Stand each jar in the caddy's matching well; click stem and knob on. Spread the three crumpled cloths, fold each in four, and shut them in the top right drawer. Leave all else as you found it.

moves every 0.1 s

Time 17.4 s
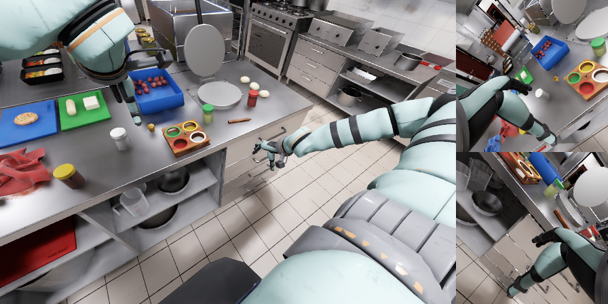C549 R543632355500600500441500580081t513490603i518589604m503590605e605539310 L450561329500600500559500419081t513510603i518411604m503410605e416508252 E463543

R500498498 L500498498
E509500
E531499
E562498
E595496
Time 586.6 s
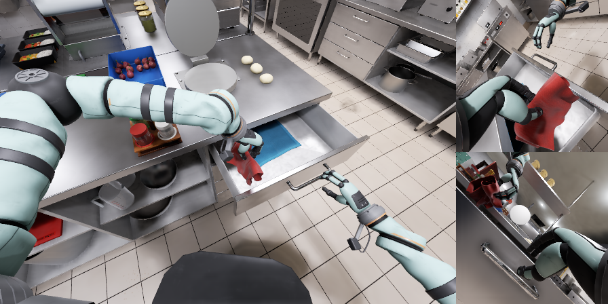C555 R572625306465567566469426559030t513518605i517561605m503561606e619591199 L512610321488599496406488468002t514469603i518454605m503454604e423548310 E506546

R500470499493493495500 L501512509498499506500
R499470500493493495500 L501512509498499506500
R499470500493493495500 L500512508498499506500
R498470501492492495500 L501512507498498506500
R495470502492491494500 L501513507498498506500
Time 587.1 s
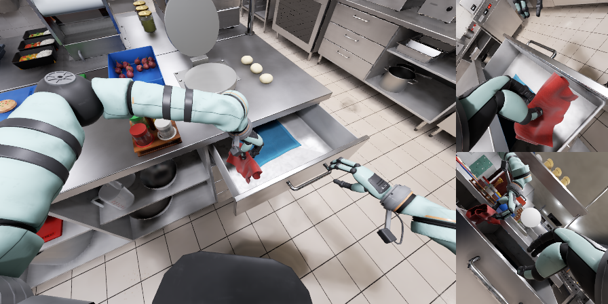C555 R572610306464579550454438564030t513518605i517561605m503561606e632565210 L512617326477597491409475467002t514469603i518454605m503454604e431550311 E506546

R493470504492490493500 L501514507498498506500
R492472505493490493500 L501514505498498507500
R493478504494491493500 L501511503498499506500
R495483503495493494500 L500508502498499505500
R496484502496494495500 L500508501499498504500
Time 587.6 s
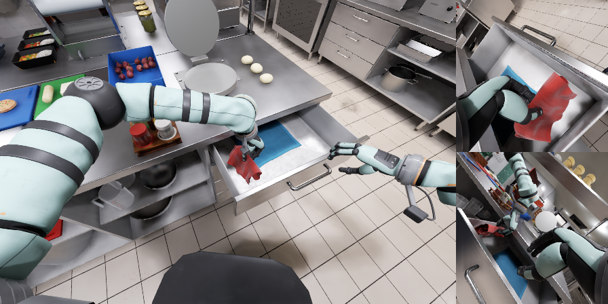C555 R569598308468589534436453562030t513518605i517561605m503561606e632535226 L513625328466593486414463466002t513469603i518454604m503454604e439553311 E506546

R494483502496493495500 L501509502499498505500
R492481504495491494500 L501511503498498506500
R491480506493489492500 L502513503497498507500
R491479508492489490500 L502515503497498508500
R490478508493490490500 L502514504497498508500
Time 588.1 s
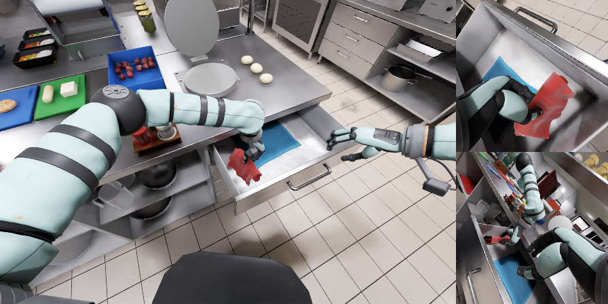C555 R565589311475595519421469553030t513518605i517561605m503561606e631530233 L514632330456587480420451464002t513469603i518454604m503454604e448557310 E506546

R491480507494491491500 L501512503498498507500
R492483505495492493500 L500510502498499505500
R494488502497494496500 L500506501499499503500
R496493501498497498500 L500503500500499502500
R497496500
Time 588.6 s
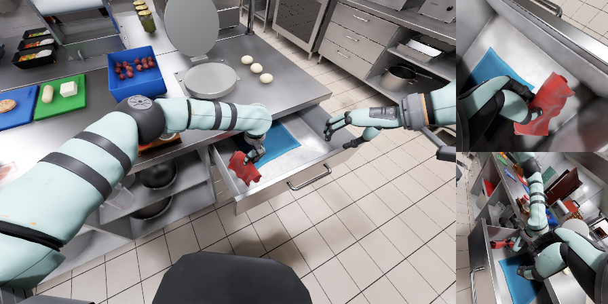C555 R562582313484598508413482545030t513518605i517561605m503561606e629529241 L514637331448582475426443464002t513469604i518454604m503454604e456561308 E506546

hold
hold
R499498499
hold
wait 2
L499500499
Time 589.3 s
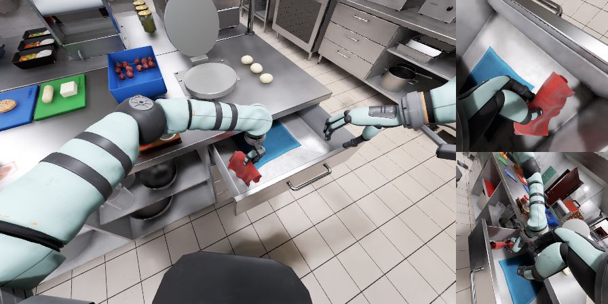C555 R562582313484598508413482545030t513518605i517561605m503561606e629529241 L514637331448582475426443464002t513469604i518454604m503454604e456561308 E506546

L499502498
L499506497
L499510497
L499512498500501499500
L500513498
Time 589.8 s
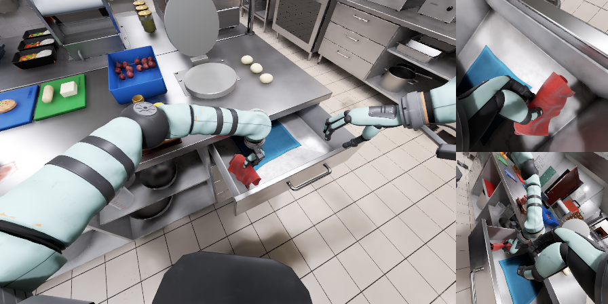C555 R562582313484598508413482545030t513518605i517561605m503561606e629529241 L514641331448582475426443464002t513469604i518454604m503454604e457564308 E506546

L504512499501500497500
L508509501502500495500
L510506504503500493500
L511504505504500492500
L512503505505500491500
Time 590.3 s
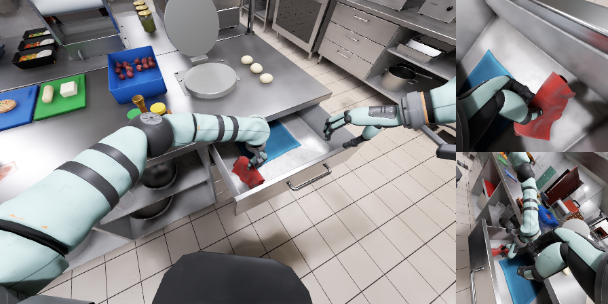C555 R562582313484598508413482545030t513518605i517561605m503561606e629529241 L519648332455587478422450463002t513469603i518454604m503454604e458569306 E506546

L512503504505500490500
L511502504505500489500
L509501504506500489500
L508502503506500488500e492504500
L507502503506500488500
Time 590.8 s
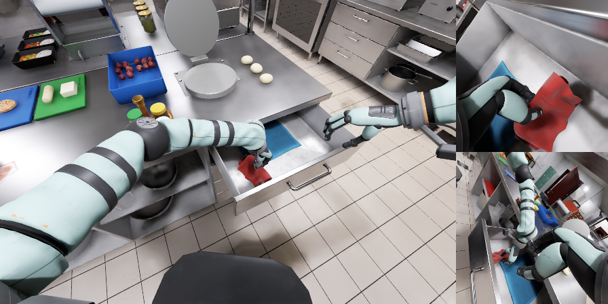C555 R562582313484598508413482545030t513518605i517561605m503561606e629529241 L526650336475596488413472459002t513469603i518454605m503454604e455572306 E506546

L508502503506500488500
L508502503505500488500
L506502503505500488500
L504502502506500488500
L501503499506500488500
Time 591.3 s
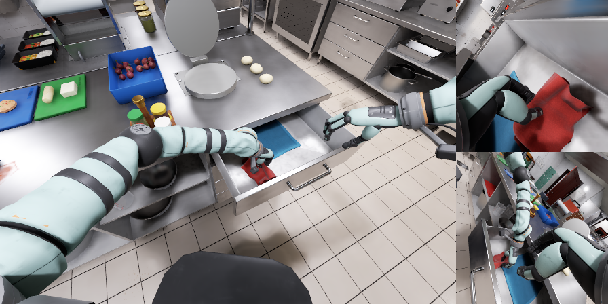C555 R562582313484598508413482545030t513518605i517561605m503561606e629529241 L531653338497600498410497457002t513469603i518454605m503454604e449576305 E506546

L498503498505500489500
L496502498505500490500
L496501498505500491500
L498501498503500493500
L499500498502500496500
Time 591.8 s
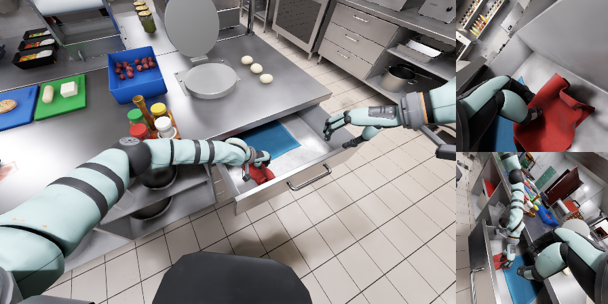C555 R562582313484598508413482545030t513518605i517561605m503561606e629529241 L531654338514599507411516458002t513469603i518454605m503454604e442584302 E506546

L499499499501500498500
hold
hold
hold
L497498498 B500499500
L495498498 B501497500
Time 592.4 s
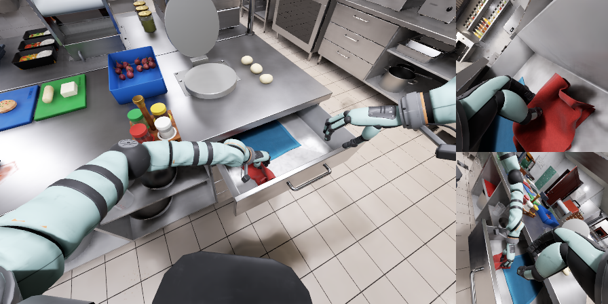C555 R562582313484598508413482545030t513518605i517561605m503561606e629529241 L531655338516598507411518458002t513469603i518454605m503454604e441585302 E506546

L494499497 B502495499
R500499499 L493499497 B502493499
L491499497500499500500 B503492499
L488498496 B504490499
L486498496 B504488499
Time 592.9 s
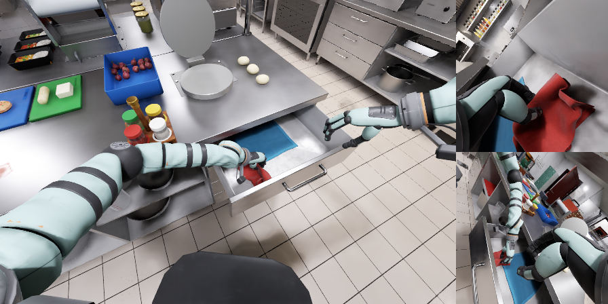C555 R562582313484598508413482545030t513518605i517561605m503561606e630529241 L527655337516598508411518457002t513469603i518454605m503454604e436586301 E506546

L485499496 B504487499
L485498495 B505487499
L484498496 B505486499
L483499496 B505485499
L483499495 B505485499
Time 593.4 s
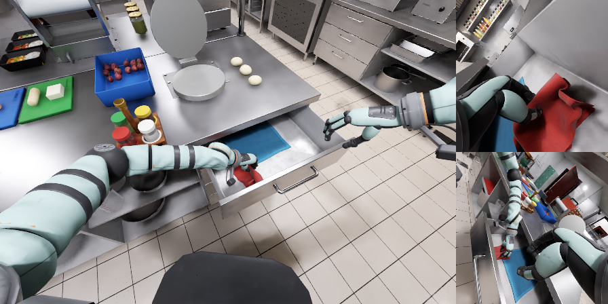C555 R562582313484598508413482545030t513518605i517561605m503561606e629529241 L518655335516598508411518457002t513469603i518454605m503454604e427586300 E506546

L484498495 B505485499
L484498496500499500500 B505486499
L484499496 B505487499
L485499496 B504487499
L486498496 B504488499
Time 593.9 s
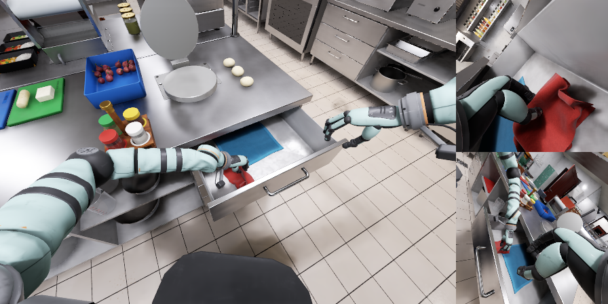C555 R562582313484598508413482545030t513518605i517561605m503561606e629529241 L510655333516598508412518457002t513469603i518454605m503454604e419586297 E506546

L489498496 B504490499
L490499497 B503492499
L492499498 B502493499
L493498498 B502495499
L496498498 B501497500
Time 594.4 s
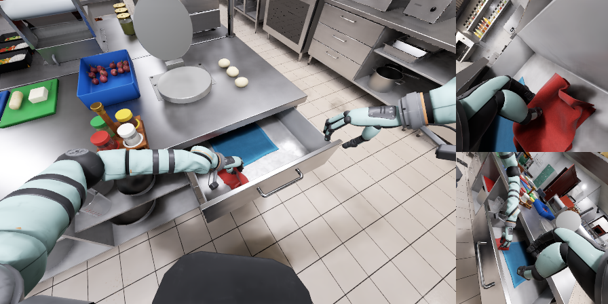C555 R562582313484598508413482545030t513518605i517561605m503561606e629529241 L505655332516598508412517457002t513469603i518454605m503454604e414585296 E506546

hold
hold
L499498499
L499497499499500501500
L499496500499500503500
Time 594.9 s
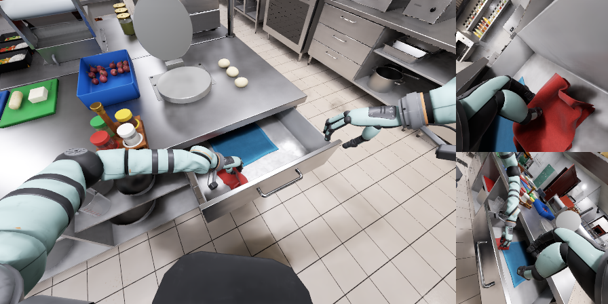C555 R562582313484598508413482545030t513518605i517561605m503561606e629529241 L505654332515599507412517456002t513469603i518454605m503454604e415585297 E506546

L500493501498500505500
L499491501496500507500
L499488501495500509500
L499486502495500510500
L499486502495500511500
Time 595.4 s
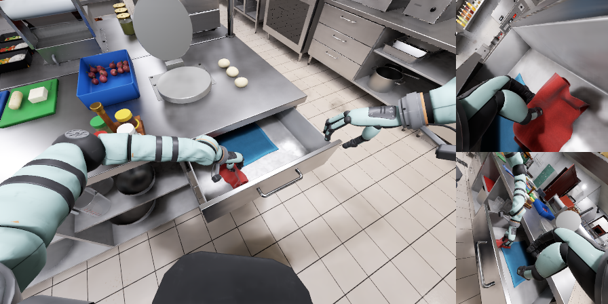C555 R562582313484598508413482545030t513518605i517561605m503561606e629529241 L504650333501600500410501456002t513469603i518454605m503454604e419575303 E506546

L498487502495500511500
L498488503494500511500
L498490504494500511500
L498492506495500511500
L497494508495500511500
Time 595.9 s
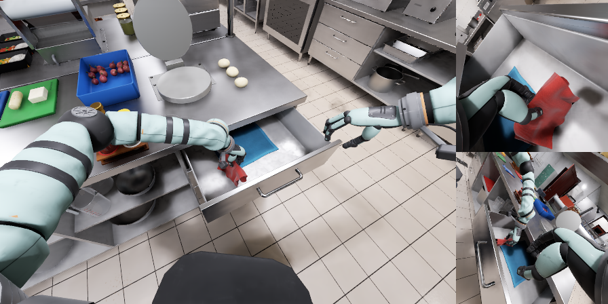C555 R562582313484598508413482545030t513518605i517561605m503561606e629529241 L503645336480598490413478457002t513469603i518454605m503454604e428565308 E506546

L497496508495500511500
L497497508495500511500
L497497508495500511500
L497498508495500511500
L500503506496500508500
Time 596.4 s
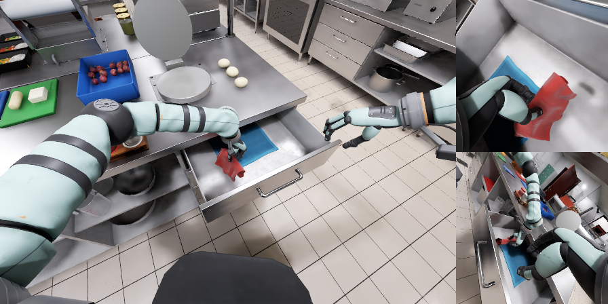C555 R562582313484598508413482545030t513518605i517561605m503561606e629529241 L501644340460590480420456460002t513469603i518454605m503454604e440563310 E506546

L503507504498500505500
L505508504
L507506504500500501500
L509504504
L510502504501500499500
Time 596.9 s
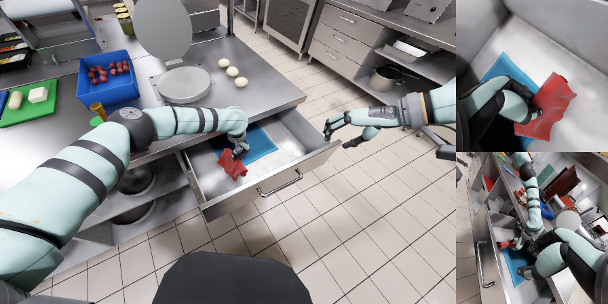C555 R562582313484598508413482545030t513518605i517561605m503561606e629529241 L504648343456587478422451462002t513469603i518454605m503454604e449567308 E506546

L510501504
L509501504501500498500
L509501504502500496500
L509501504503500495500
L509501504505500492500
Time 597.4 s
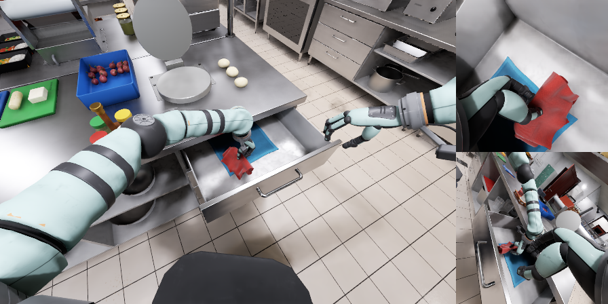C555 R562582313484598508413482545030t513518605i517561605m503561606e629529241 L510650346461590480419456461002t513469603i518454605m503454604e454570306 E506546

L508501503506500490500
L507501502505500490500
L506500502504500491500
L504500501503500494500
L502499500502500496500
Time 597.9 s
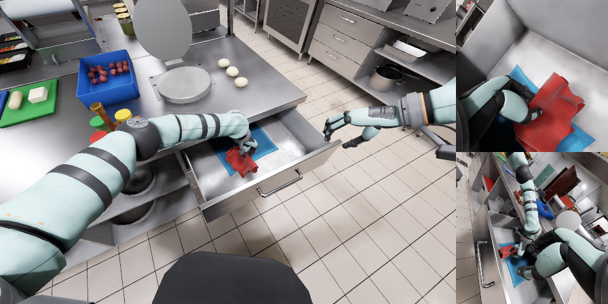C555 R562582313484598508413482545030t513518605i517561605m503561606e629529241 L515651348475596488414472457002t513469603i518454605m503454604e450572306 E506546

hold
hold
hold
hold
L500499499501500499500
L501500500502500497500
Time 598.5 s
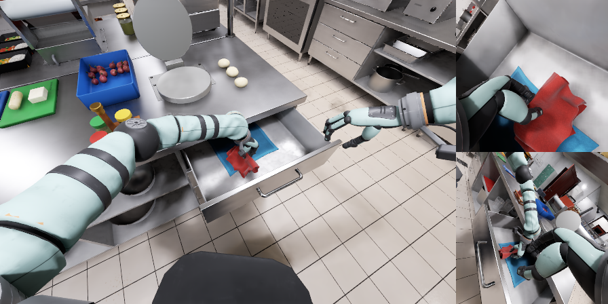C555 R562582313484598508413482545030t513518605i517561605m503561606e629529241 L515651348478597489413475457002t513469603i518454605m503454604e449573306 E506546

L502500501503500495500
L504500501504500492500
L505501501504500490500e494506498
L506502502505499489500
L506503502506499489500
